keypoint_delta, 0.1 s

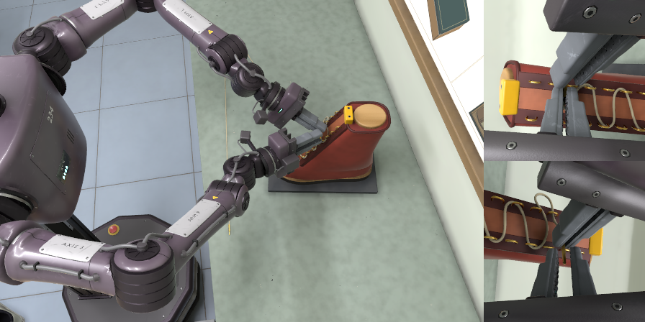R 107 870 574, 86 11 50, 3 -98 17, 12. L 119 872 602, 80 46 -37, -50 87 0, 3. Base. Camera 1103, -7 86 51, 100 8 0

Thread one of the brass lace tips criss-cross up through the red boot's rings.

R499500500 L500500500502495500498503500 B500500500
